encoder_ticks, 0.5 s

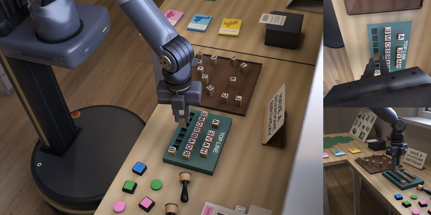R joints 21 59 71 1 50 56, 563 -189 90, 1 1 -100, 98 22 1, 17. Torso joints 547. Base. Camera 850 -839 869, -33 62 -72, 92 37 -10
2286,2725,2852,2057,2613,2686,17,547,0,0,2048

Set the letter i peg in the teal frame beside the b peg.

2348,2765,2791,2052,2634,2772,0,547,0,0,2048
